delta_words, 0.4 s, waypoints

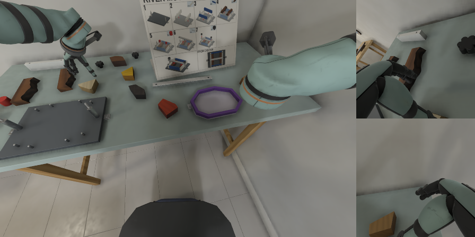R 275 223 302, 13 57 81, 99 0 -15, 81, tips 13 -10 103, 18 89 104, 3 90 105. L -397 313 452, 0 100 0, 98 0 -22, 77, tips 13 5 105, 18 -84 106, 3 -84 105. Base. Camera 366, 0 82 57, 100 -1 0

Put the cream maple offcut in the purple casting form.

R right 0t500500500i500500500m500500500 L right 8 down 19 near 41 ccw 8 close 1t500499500i500500500m500500500
